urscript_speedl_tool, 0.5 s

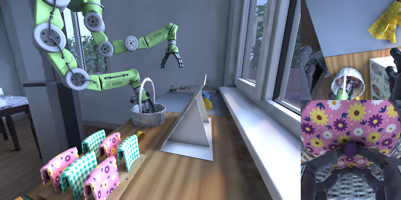R -6 287 791, 40 90 -16, 37 0 93, 19, tips 18 -17 146, 18 17 147, -18 6 143, -18 -6 143. L 159 11 1083, 0 100 0, 86 0 -52, 126, tips 18 74 147, 18 -74 147, -18 -74 147, -18 74 147. Base. Camera 328, -1 24 97, 100 4 0

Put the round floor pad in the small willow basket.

speedl(in_tool([0.002, -0.001, 0.004, 0.00, 0.00, 0.00]), a=5) # right
rq_move(248) # right
set_thumb([0.000, -0.008, 0.004]) # right
set_index([0.002, 0.015, 0.006]) # right
set_middle([0.000, 0.002, 0.002]) # right
set_ring([0.000, -0.002, 0.002]) # right
speedl(in_tool([0.006, -0.016, 0.004, 0.00, -0.03, -0.04]), a=5) # left
rq_move(0) # left
set_thumb([0.000, 0.000, 0.000]) # left
set_index([0.000, 0.000, 0.000]) # left
set_middle([0.000, 0.000, 0.000]) # left
set_ring([0.000, 0.000, 0.000]) # left
set_base([0.000, 0.000, 0.000])
